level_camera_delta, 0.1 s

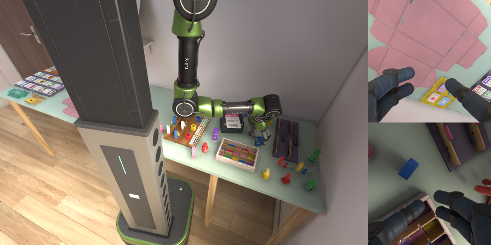R 362 706 643, 29 95 -11, 64 -28 -72, 12, tips 0 -15 146, 12 14 146, -12 14 146. L -546 512 1059, -19 96 21, -98 -17 -8, 39, tips 0 29 145, 12 -27 146, -12 -27 146. Base. Camera 792, -1 67 74, 100 1 0

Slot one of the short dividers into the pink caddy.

R546496505491456487499t500500500i500500500m500500500 L500500500500500500501t500500500i500500500m500500500 B500500500
